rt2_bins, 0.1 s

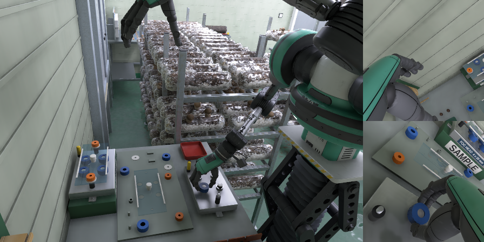R 326 -125 55, 0 0 -100, 100 -1 0, 35, tips 16 21 124, 23 71 125, 6 70 125, -10 43 56, -22 42 51. L 532 -51 605, 0 0 -100, -100 0 0, 96, tips 15 12 123, 21 -106 124, 4 -106 125, -13 -107 122, -28 -104 102. Base. Camera 603 526 720, -22 -85 -48, -97 22 6

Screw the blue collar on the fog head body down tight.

0 128 128 128 128 128 169 155 128 128 128 128 128 128 128 128 128 128 128 128 128 128 128 128 128 128 128 128 128 0 128 128 128 128 128 128 128 128 128 128 128 128 128 128 128 128 128 128
